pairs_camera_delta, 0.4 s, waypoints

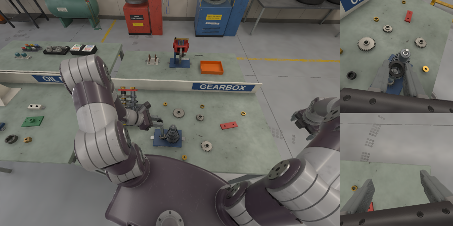R 632 72 635, 44 42 80, 20 82 -54, 94. L -57 49 723, 71 17 69, 33 78 -53, 30. Base. Camera 1681, 0 -55 -83

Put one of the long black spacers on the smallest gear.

R: position x=+0 y=+0 z=+0 | L: position x=+3 y=+2 z=+6 rotation rx=+0.0 ry=+0.1 rz=+0.0 grip=-30 | base forward=+0 left=+0 turn_left=+0.0
